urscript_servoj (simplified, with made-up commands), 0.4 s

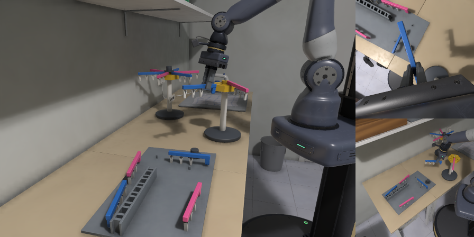R joints 34 14 106 13 49 -56, 397 -179 1010, 25 3 -97, 26 -97 4, 11. Torso joints 508. Base. Camera 745 665 1178, -26 -91 -31, -96 27 0
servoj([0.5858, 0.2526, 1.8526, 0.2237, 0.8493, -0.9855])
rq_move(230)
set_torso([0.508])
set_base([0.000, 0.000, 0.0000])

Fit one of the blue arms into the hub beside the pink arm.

servoj([0.8659, 0.2623, 1.7196, 0.2439, 1.1329, -1.5182])
rq_move(255)
